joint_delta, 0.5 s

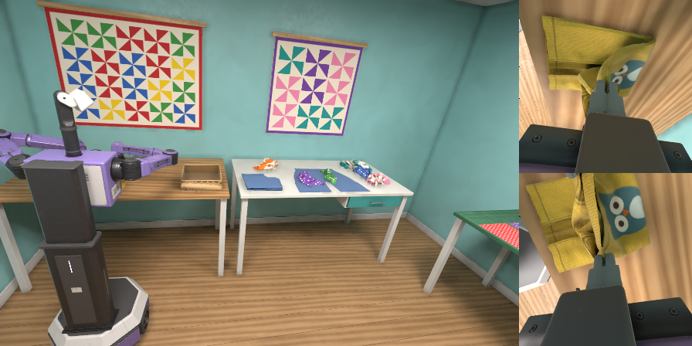R joints 85 36 95 118 -80 -91 22, 459 -15 133, 28 26 -92, 96 -9 27, 2. L joints 116 51 63 125 70 66 -32, 458 107 132, 28 -26 -92, 96 7 27, 4. Torso joints 709. Base. Camera -1208 -683 881, 90 -17 -39, -14 -99 9

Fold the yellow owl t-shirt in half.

R438504420625245488681498 L458532419643162475755502 B500500500
